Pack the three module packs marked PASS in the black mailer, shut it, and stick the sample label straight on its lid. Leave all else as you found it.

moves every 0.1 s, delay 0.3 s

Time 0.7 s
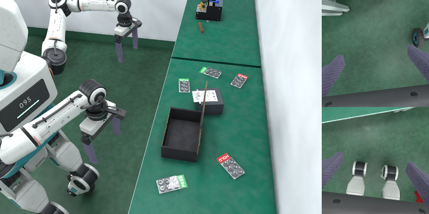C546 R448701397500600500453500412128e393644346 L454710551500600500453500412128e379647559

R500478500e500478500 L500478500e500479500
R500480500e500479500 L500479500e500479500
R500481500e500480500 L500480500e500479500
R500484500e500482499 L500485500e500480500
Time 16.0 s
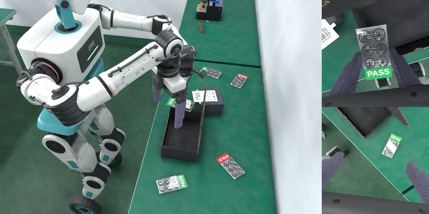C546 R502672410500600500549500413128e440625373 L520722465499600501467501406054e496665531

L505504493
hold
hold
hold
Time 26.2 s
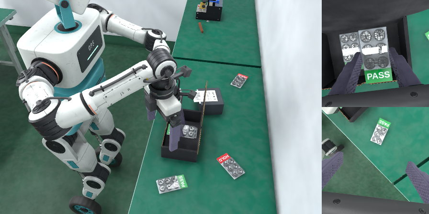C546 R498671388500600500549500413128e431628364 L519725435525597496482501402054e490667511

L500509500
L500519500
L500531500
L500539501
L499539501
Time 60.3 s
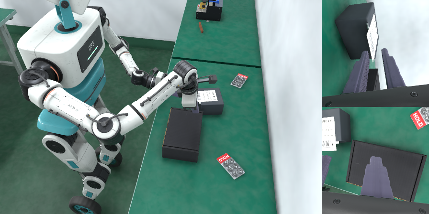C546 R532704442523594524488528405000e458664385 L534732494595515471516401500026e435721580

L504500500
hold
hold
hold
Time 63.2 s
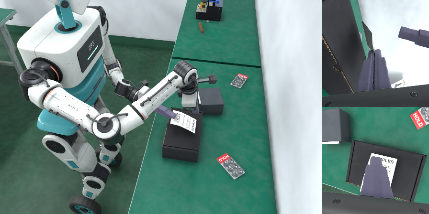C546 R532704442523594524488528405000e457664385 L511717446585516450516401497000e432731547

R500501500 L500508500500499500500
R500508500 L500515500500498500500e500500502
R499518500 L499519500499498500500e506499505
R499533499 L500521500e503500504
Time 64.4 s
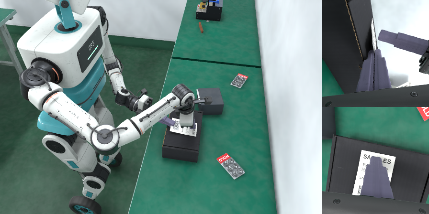C546 R531731442523594524488528405000e453677384 L511730446587515452516401498000e431731549

hold
hold
hold
L500499500500500500514
L500497500
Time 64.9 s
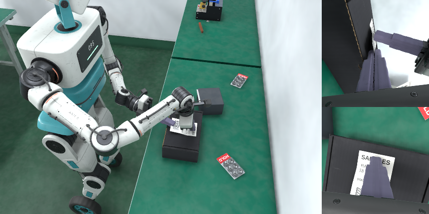C546 R531732442524594524488528405000e453678384 L511730446587515452516401498000e431731549

L500496500
hold
L497498501e502500503
L493499503e503499506
L488499508e499499510
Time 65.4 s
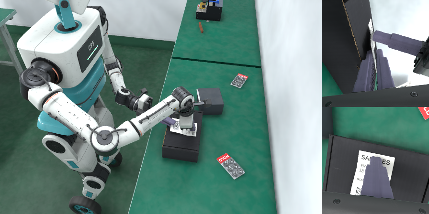C546 R531732442524594524488528405000e453678384 L511729446587515452516401498014e431731549

L486498512e499499514
Re500498499 L489493518e500497520
L496486525e506494526
L503478534e511490533
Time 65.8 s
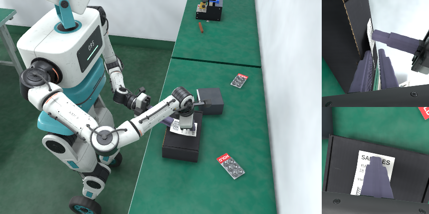C546 R531732442524594524488528405000e453678384 L506728449587515452516401498014e432730553

R500502500 L509474541500500500540e511487538
R499498500 L514476543500500500540
R496493500 L518480541500500500540e500485535
R487490502 L520483539500499499540e497485532
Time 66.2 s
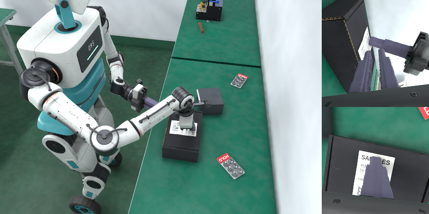C546 R531732442524594524488528405000e453677384 L506720461586515452516401498014e435726568

R479491504 L519487536500499499540e494485528
R479500505 L515491527500500500540e494488520
R484509504 L510494517500500500540e495494511
R492513501 L505497508500499499526e496499504
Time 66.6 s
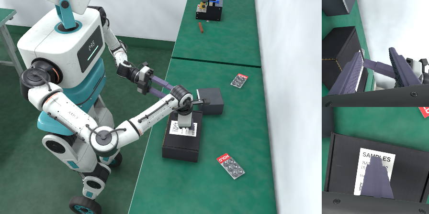C546 R526729443524594524488527405000e451677381 L515711481586515452516401497083e435719583

R498510500 L502499502e498500499
Le499501499
R500504500
hold
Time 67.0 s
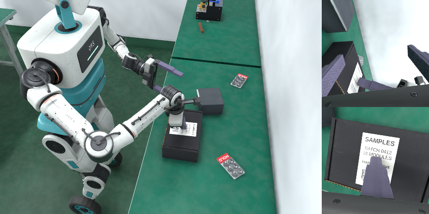C546 R522733444524594524488528405000e449679379 L517710485586515452516401497128e433717586

hold
R498498500
R496492501
R488490503
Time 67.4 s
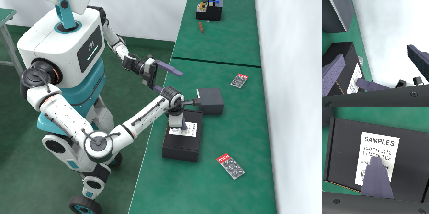C546 R522733444524594524488528405000e449679379 L517710485587515452515401497128e433717586

R479492504
R479501503
R485509503
R493511502
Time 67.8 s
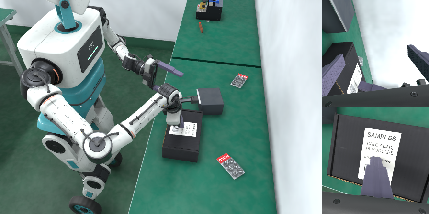C546 R516730445524594524488527405000e447678377 L517710485587515452515401497128e433718586

R498509501
R499506500
hold
hold
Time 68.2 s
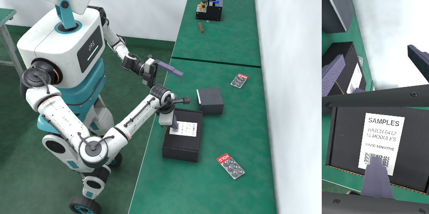C546 R512733446524594524488528405000e445680375 L517710485587515452515401497128e433718586

R499497500
R499489499500500501540
R497478495500500500540
R493471490500500500540e496484489
R488467483500500500540
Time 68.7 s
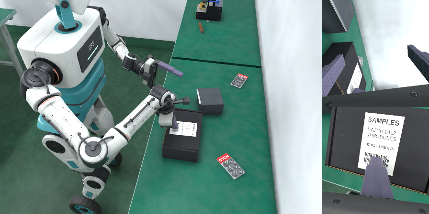C546 R512732446523594524488527405000e445680375 L517710485587515452516401497128e433718586

R483467478500500500540
R479467472500500500540
R476467469500500501540
R477470471500500501540
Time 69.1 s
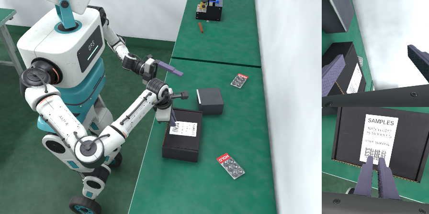C546 R508719440524594524488528405032e441673369 L517710485587515452515401497128e433717586

R481475476500500501540
R487483483500499501528
R493490490
R497496495500500500500
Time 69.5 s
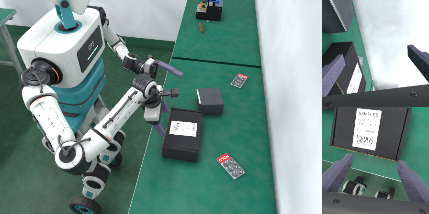C546 R498705427524594524488528405111e432667360 L517710485587515452515401497128e433717586

hold
hold
hold
hold
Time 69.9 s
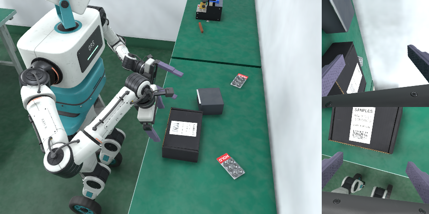C546 R495701423524594525489528405128e429666358 L517710485587515452515401497128e433717586

hold
hold
hold
hold
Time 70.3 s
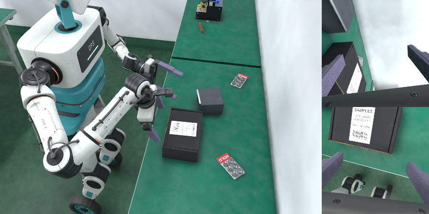C546 R495702423524594525488528405128e429666358 L517710485587515452515401497128e433717586

hold
hold
hold
hold
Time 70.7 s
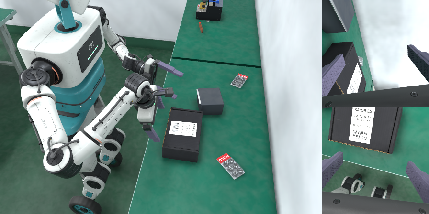C546 R495702423524594525488528405128e429666358 L517710485587515452515401497128e433717586

done
